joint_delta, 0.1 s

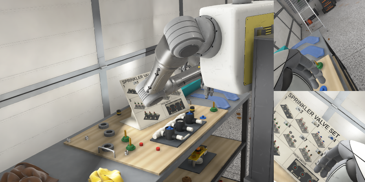R joints 20 46 -21 121 38 -80 29, 604 -302 275, 0 0 -100, 97 25 0, 39, tips 14 23 134, 26 78 136, 7 78 136, -11 43 71. L joints 49 1 -73 97 28 -70 33, 447 -266 200, 0 0 -100, -43 90 0, 29, tips 15 -28 134, 26 -73 135, 6 -73 135, -11 -43 71. Torso joints 902. Base. Camera -625 910 741, 79 -53 -30, -58 -81 -7

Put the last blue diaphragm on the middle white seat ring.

R500500500499500500500501t500500500i500500500r500500499 L500500500499500500500500t500501500i500499500m500500500r500500500 B506517472
